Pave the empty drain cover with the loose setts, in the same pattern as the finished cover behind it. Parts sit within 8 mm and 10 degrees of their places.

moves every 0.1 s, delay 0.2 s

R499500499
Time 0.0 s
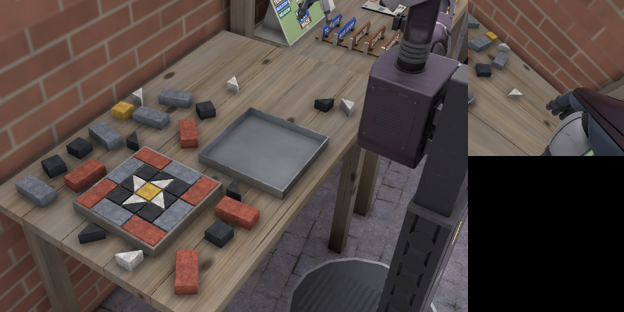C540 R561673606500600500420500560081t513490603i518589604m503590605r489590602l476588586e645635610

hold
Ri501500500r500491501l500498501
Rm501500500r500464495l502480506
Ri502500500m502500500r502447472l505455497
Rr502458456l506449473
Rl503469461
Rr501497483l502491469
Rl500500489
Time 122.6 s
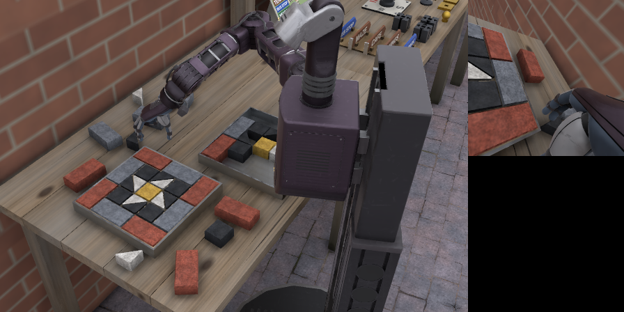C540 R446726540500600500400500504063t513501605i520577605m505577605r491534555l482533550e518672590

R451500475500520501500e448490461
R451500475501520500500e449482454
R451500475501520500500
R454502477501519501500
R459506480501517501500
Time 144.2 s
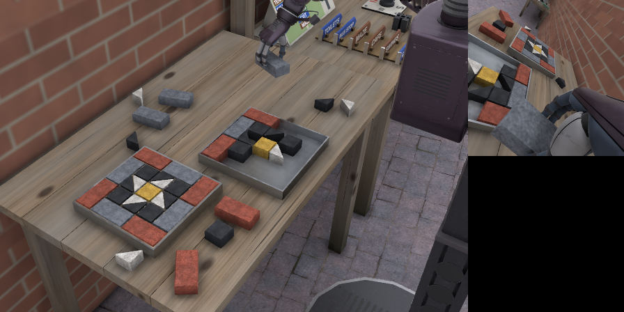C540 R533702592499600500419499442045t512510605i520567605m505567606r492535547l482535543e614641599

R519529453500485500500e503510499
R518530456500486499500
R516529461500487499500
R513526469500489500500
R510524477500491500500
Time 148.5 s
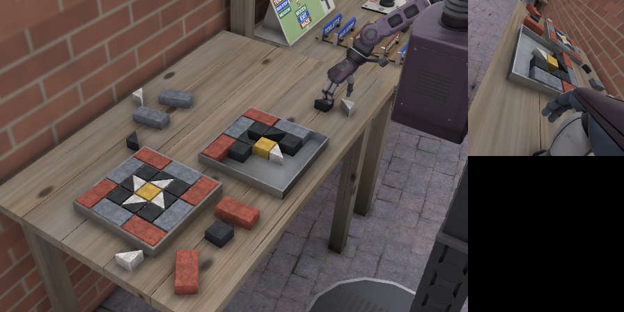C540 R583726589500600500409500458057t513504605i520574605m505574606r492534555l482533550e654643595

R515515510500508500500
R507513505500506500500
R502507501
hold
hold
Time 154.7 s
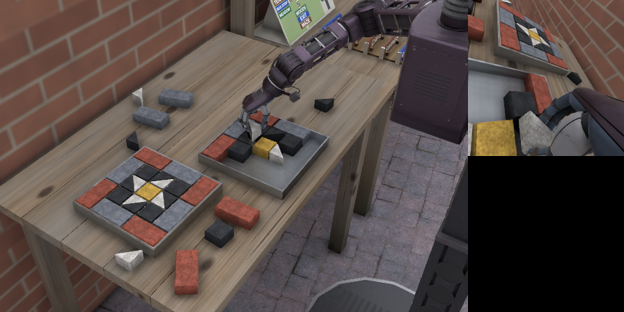C540 R517727554500600500402500480027t513516605i520556605m505556606r491535547l482535543e596662588

R501499499
hold
R500499499
R499500499
R499502498502497502500
R499506498502496502500
R500512498
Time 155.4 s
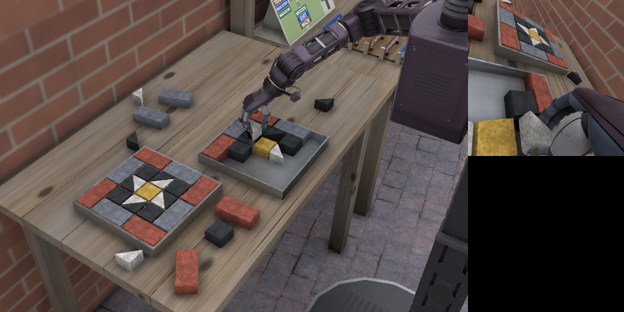C540 R517727554500600500402500480027t513516605i520556605m505556606r491535547l482535543e596662589

R500514499
R500512499
R500508499501500501500
hold
hold
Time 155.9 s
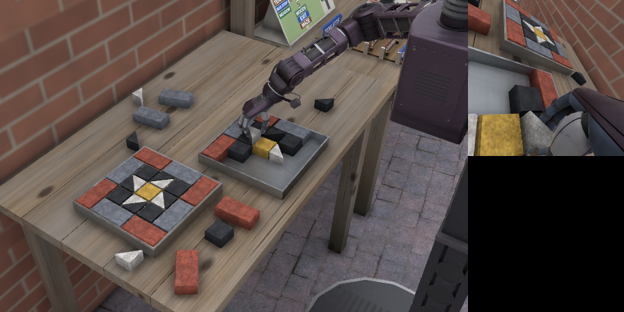C540 R517732554498600502403499477027t513516605i520556605m505556606r491535547l482535543e596665587

hold
Rt501512498i500495499m500494498r500501500
R500498499t500504500i500498500m500498500
Rt500499500i500501500m500501500r500499500
R500497499t500497500i500503500m500503500r500499500
R500494498t500495500i500505500m500505500
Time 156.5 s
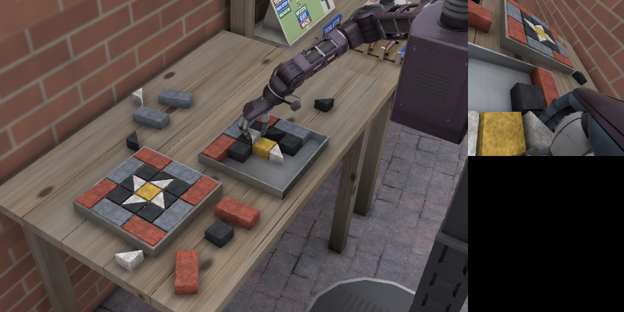C540 R517733554498600502403498477029t513515605i520557605m505556606r492536547l482535543e596666587

R500490498t500494500i500510500m500512499r500499503l500500502
R500484499t500498500i500508500m500509499l500499503
R501479499r500499506l500498505
R501476499r500500504l500499503
R500477499r500500503l500500503e499485506
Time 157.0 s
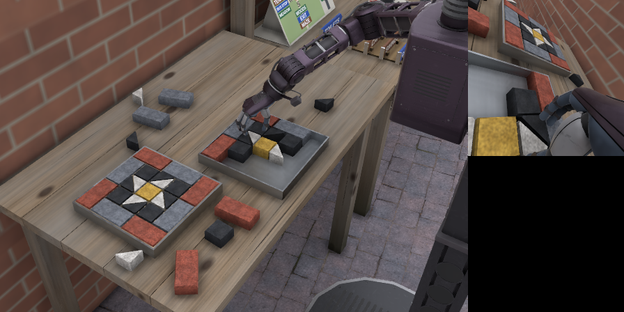C540 R517728554497600502403498477045t512510605i520567605m505567605r492534550l482534545e596664588

R500485499r500500502
Rl501500502
Rr500500502
hold
hold
B503499503
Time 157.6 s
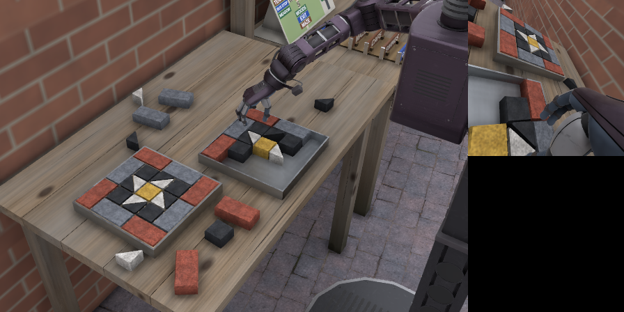C540 R517721554498600502403498477045t512510605i520567605m505568605r492533556l482533550e597659590

B510494511
R499500499 B521488524
B533482536
B544477547
B552473556
B556471561
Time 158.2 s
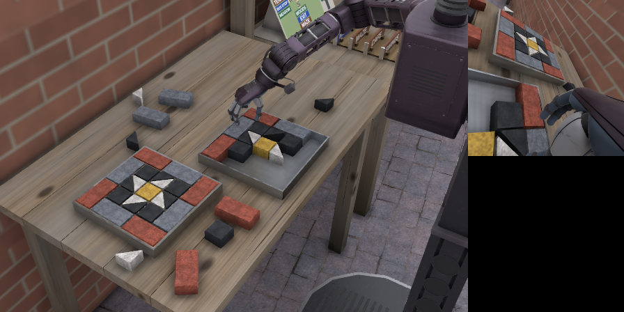C540 R507721555497600502405498469045t512510605i520567605m505568605r492533556l482533550e579659600

B559470564
B559470564
B557471562
B551474556
B544478548
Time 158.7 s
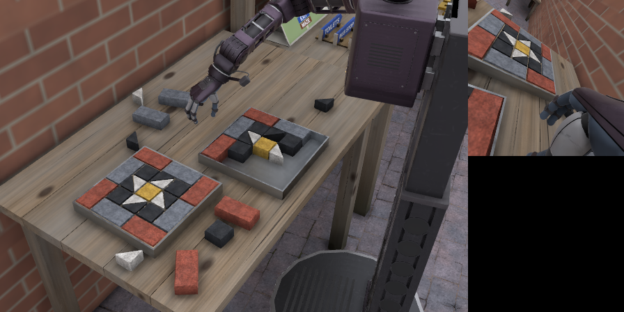C540 R478721558497600501413498451045t512510605i520567605m505568605r492533556l482533550e544659614

B534482538
B524487527
B511494513
R503498499500500500500
hold
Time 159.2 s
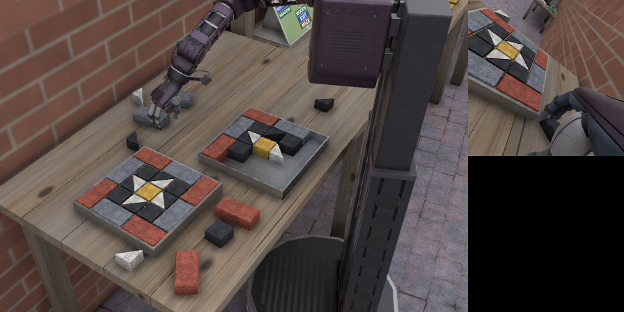C540 R455722555497600501422498438045t512510605i520567605m505568605r492533556l482533550e512659621

hold
hold
hold
hold
hold
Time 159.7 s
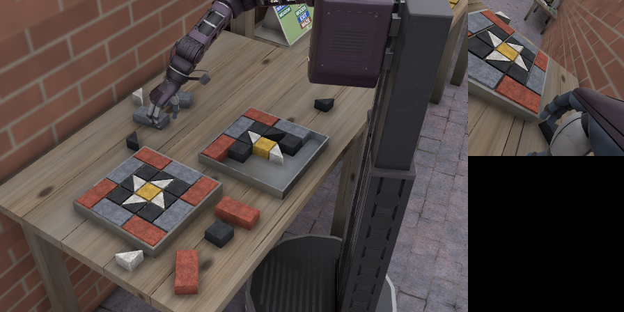C540 R455721554497600501422498437045t512510605i520567605m505568605r492533556l482533550e511659621

hold
R496499499500502500500
R490500499500504500500
R482500498500507500500
R475500497500510499500
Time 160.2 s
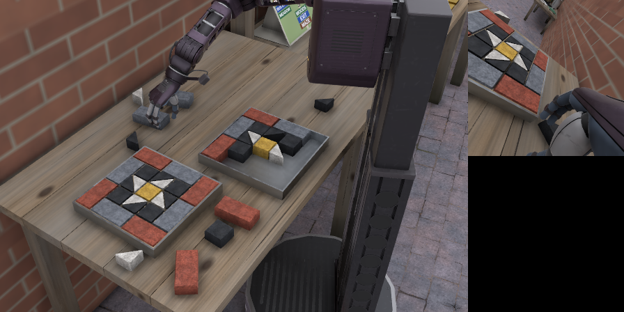C540 R454721554497600501422498438045t512510605i520567605m505568605r492533556l482533550e511659621

R468501498500513499500
R463504498500515499500
R464510498500516500500
R467515498500516500500
R477519499500514500500
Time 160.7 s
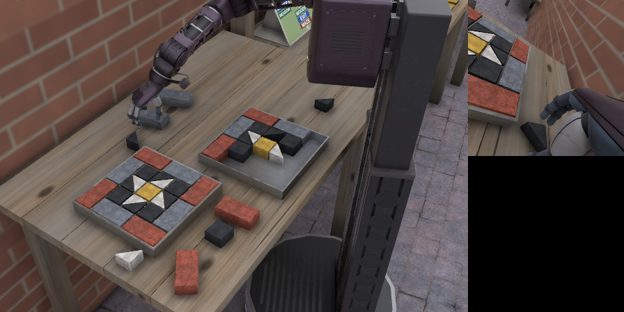C540 R441722554499600501412500453045t512510605i520567605m505568605r492533556l482533550e505660613

R486520499499511500500
R494517499500508501500
R498513499500505501500
hold
R500502499500501500500
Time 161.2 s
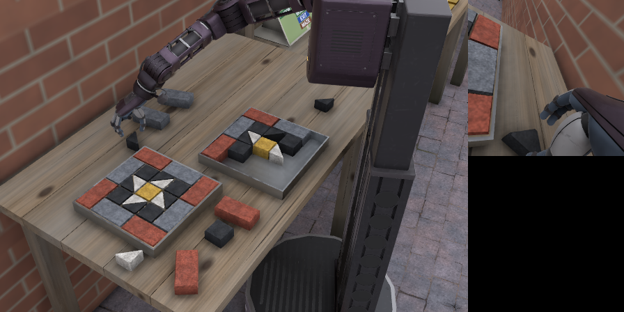C540 R430731554500600500404500473045t512510605i520567605m505568605r492533556l482533550e502666601

hold
hold
hold
R501508500t500505500i500495500m500495500
R501517500e500505493
R502519499t500505500i500495500m500495500
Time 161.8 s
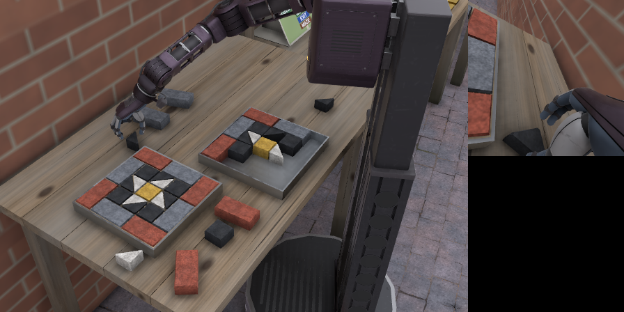C540 R429733554500600500403500475045t512510605i520567605m505568605r492533556l482533550e502667600

R501513498t500505500i500495500m500495500
R501508499t500505500i500495500m500495500
Rt500505500i500495500m500495500
Rt500505500i500494500m500495500
Rt500502500i500499500m500499500
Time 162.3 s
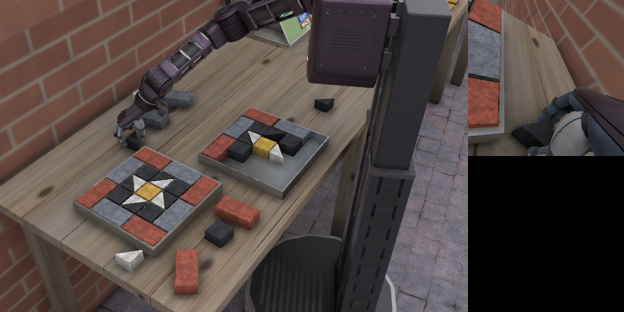C540 R429740554500600500403500475029t513518605i520560605m505560605r492533556l482533550e502670597

Rt501507498i499497499m500498499r500500499
Rt501513496i499495498m500496498r500500497l500500498
Rt501515496i499493498m500494498
Rt501513497r500500497
Rt501513497i499493498m500493498l501500498
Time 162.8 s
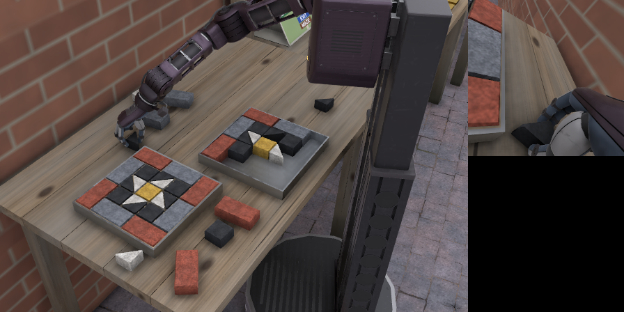C540 R430740554500600500403500475025t513520604i520557605m505558605r492533555l482533549e502670597

Rr500500498
Rm500494498r500500498l500500498
R501495499
R501489499r500500498l500500498
R500480499
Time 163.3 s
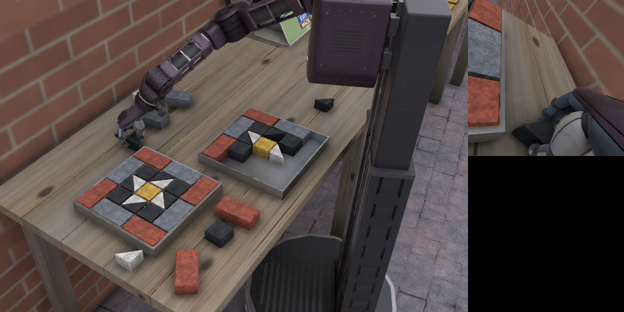C540 R430740554500600500403500475024t513521604i520557605m505557605r492533551l483533546e502670597

R500470499
R507466498500496500500r500501499l500501499
R518470495500490500500
R530479492500484500500
R539488490500481500500r500501499l500501499e508491525
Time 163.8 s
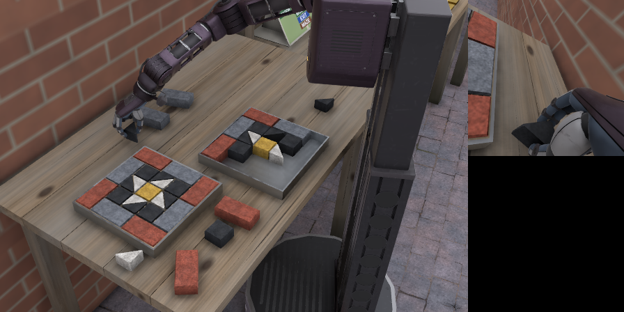C540 R430730554500600500403500474024t513521604i520557605m505557605r492533549l482534544e502665602

R543495489500479500500e509493523
R544498488500479500500e510495520
R545500487500479499500e510496518
R545500487500479499500r499501499e508495515
R545500488500479500500
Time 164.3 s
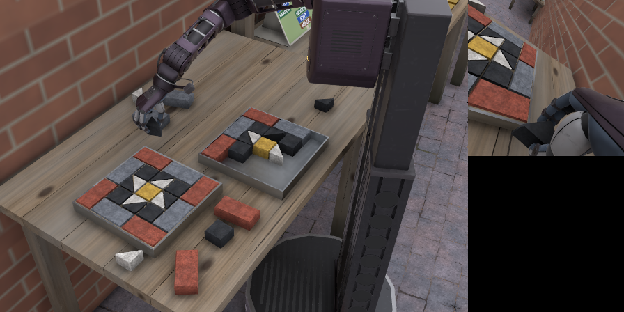C540 R448724549499600500416499445024t513521604i520557605m505557605r492535548l482535543e506661614

R544500488500479500500
R545501488500479499500
R544500488500479499500
R544500488500479500500
R544499488500479500500
